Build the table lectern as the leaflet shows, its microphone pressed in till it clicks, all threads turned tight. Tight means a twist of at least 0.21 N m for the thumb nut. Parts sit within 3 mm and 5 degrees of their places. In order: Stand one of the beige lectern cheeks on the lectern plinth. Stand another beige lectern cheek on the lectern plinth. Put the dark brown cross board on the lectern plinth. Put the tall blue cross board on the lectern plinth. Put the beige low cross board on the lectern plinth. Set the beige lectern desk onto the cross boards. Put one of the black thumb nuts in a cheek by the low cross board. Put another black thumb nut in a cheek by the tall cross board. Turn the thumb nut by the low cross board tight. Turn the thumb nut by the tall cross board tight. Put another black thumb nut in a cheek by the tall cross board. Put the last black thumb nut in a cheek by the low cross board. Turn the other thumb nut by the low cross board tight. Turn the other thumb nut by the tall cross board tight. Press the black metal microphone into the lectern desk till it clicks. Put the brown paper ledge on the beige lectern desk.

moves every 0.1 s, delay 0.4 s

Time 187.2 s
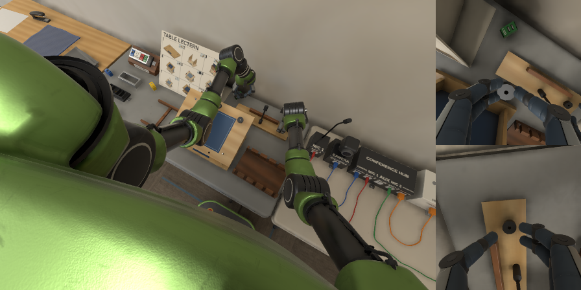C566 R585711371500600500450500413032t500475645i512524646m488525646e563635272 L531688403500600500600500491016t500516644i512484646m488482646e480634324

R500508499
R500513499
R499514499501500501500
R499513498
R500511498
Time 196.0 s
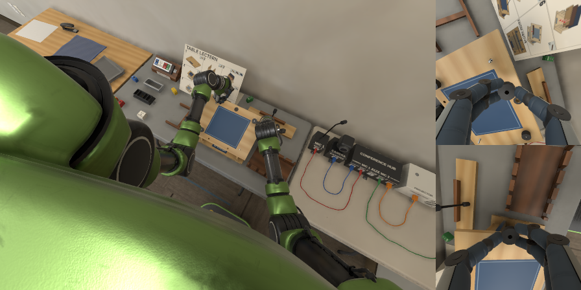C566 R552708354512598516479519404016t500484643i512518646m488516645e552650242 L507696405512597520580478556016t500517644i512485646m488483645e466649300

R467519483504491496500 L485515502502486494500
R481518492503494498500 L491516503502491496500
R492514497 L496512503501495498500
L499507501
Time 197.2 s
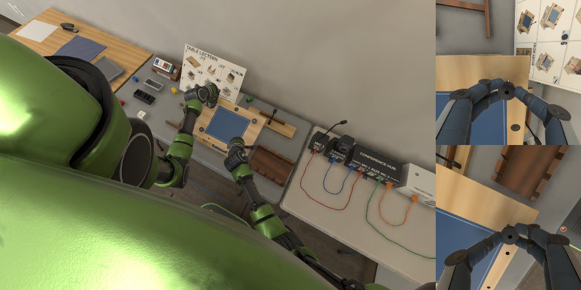C566 R528720343518594530503530405016t500484643i512518646m488516645e549652231 L496705408517594530554466577016t500517644i512485646m488483645e462651292

R501504502495501500500 L502505501
R501504502t500529485i500468483 L502505501
R501505501 L501505501t500476489m500519492
R502506500 L501504501
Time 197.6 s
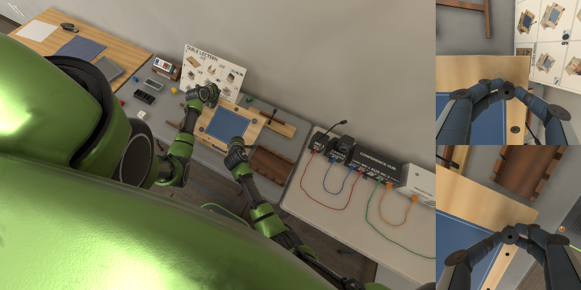C566 R528721344518595527502527404016t500484643i512518646m488516645e549652233 L497707408515594530554467577016t500517644i512485646m488483645e463651293

R502505501 L501504500
R502505501
R501504501 L501501499
R501503500
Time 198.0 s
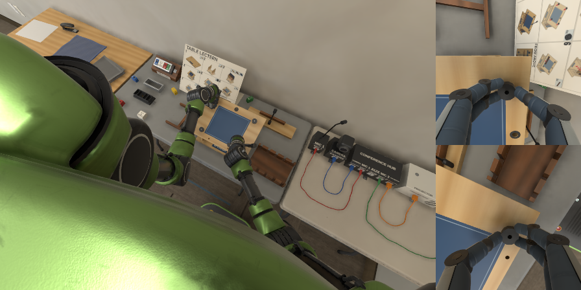C566 R528722344518595524501524403016t500483644i512517646m488515645e548652235 L497709409515594530554467577016t500516644i512485646m488483646e463651294

hold
hold
R501500498502510503500 L500499498502511504500t500474487i500523489m500522491
R501500498505522507500t500527487i500471485m500475488 L500499497504523507500i500522489m500521491
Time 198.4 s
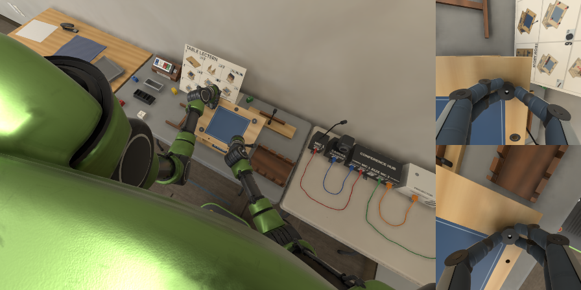C566 R529724345518595524501524403016t500483643i512517646m488515645e548651236 L497710410515594530554467577016t500517645i512485646m488483646e463651295

R501500497509538511500t500526488i500472486m500476489 L500499497507539512500t500476488i500521490m500519492
R501500497512550515500t500525488i500473486m500478489 L499499496509550515500t500480491i500518492m500516494
R501500497514559517500t500525489i500474487m500478490 L499499496510559517500t500481492i500517493m500515495
R501500497514563518500t500524489m500479490 L499499496511564519500t500481492i500516493m500514495
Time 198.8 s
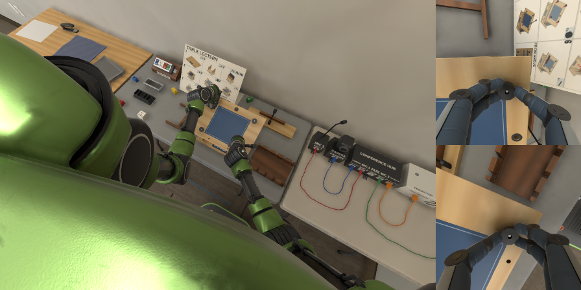C566 R529724345517596524491526404016t500483644i512517646m488515645e547651237 L497710410515594530563468570016t500517644i512485646m488483645e463650296

R500500497514566518500i500475488m500480491 L499499497511566520500t500481492
R500500497514567519500t500524489i500476488 L498499497511567521500t500482493i500515494m500513495
R500499497513567519500 L498499497511567521500
R500499497512567519500 L498499497511567521500i500514494m500512496
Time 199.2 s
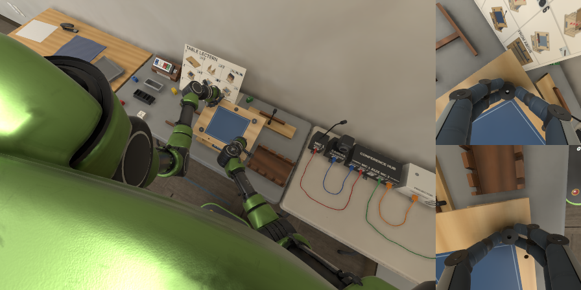C566 R529724345515595528431530434016t500482644i512517645m488515645e543649243 L497710409516594531597479514016t500517645i512485646m488483646e462648304

R499499497511567520500 L498499497511567521500t500483493
R499499497511567521500 L498499498511566522500
R499499497511566521500 L498499498511566522500i500513495m500511496
R499499497511566521500 L498499498511566523500t500484494
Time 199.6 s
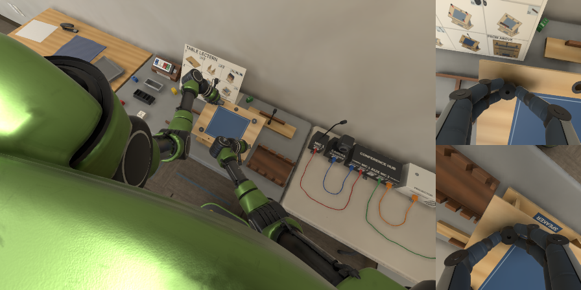C566 R529724344517594531401514509016t500482644i512516645m488515645e536643255 L497710409517593532578507438016t500518645i512485646m488483646e464642317

R499499497512566521500 L498499498511566523500
R499499497512566522500 L498499498512566523500
R499500498512566522500 L498498498512566522500
R498499498512565522500 L498498499512566522500
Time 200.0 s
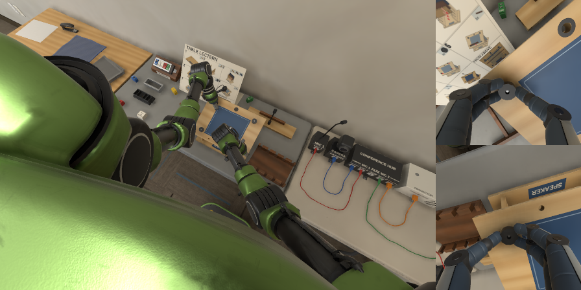C566 R529724344518594531438486577016t500482644i512516645m488515645e536638265 L497710408518593531508530405017t500518645i512485646m488483646e469637324

R498499498512565522500 L498499499512566522500
R498499498513566522500i500477489m500481491 L499499499512566522500
R499499498513566522500 L499498499512566522500
R499499499513566522500 L499498499513566522500t500486495i500512495m500511496
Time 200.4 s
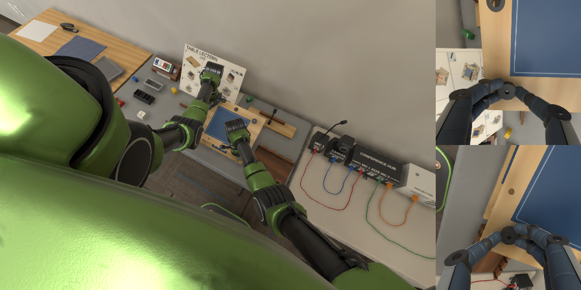C566 R529725344518594530516467593016t500482644i512516645m488515645e542640263 L496710408518594530431534436017t500517645i512484646m488482646e473638320

R499499499513566522500 L500499499513566522500t500488496i500511496m500509497
R499499499513566521500 L500499499513565521500
R499499499513566521500 L500499498513565521500t500486494i500513495m500511496
R499499499513565521500 L500499498513565521500t500485494
